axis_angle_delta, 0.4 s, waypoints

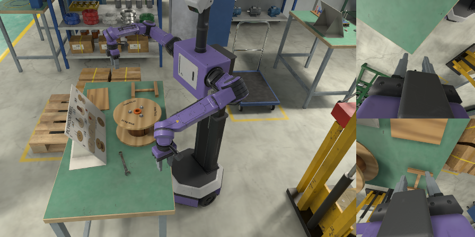R 421 -415 1119, 0 0 -100, 1 -100 0, 49. L 529 441 1077, 0 0 -100, -100 -2 0, 40. Base. Camera 882 1073 1981, -41 -63 -66, -85 52 3

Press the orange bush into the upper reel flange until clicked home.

right position: 0.0 0.0 0.0; rotation: -0.01 0.16 0.99 0.4
left position: -0.1 0.1 0.0; rotation: 0.55 -0.66 -0.51 0.1
base: 0.0 0.0 10.5
